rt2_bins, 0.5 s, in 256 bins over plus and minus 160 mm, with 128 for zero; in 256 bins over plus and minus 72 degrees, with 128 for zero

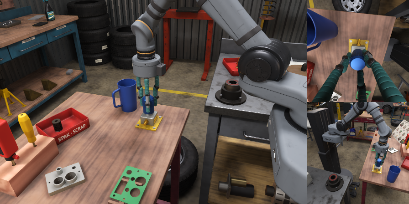R 566 -183 89, 0 0 -100, -68 -73 0, 43. Base. Camera 279 552 582, 29 -80 -52, -95 -32 -3

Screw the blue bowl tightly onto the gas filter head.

0 128 128 122 128 128 123 181 128 128 128
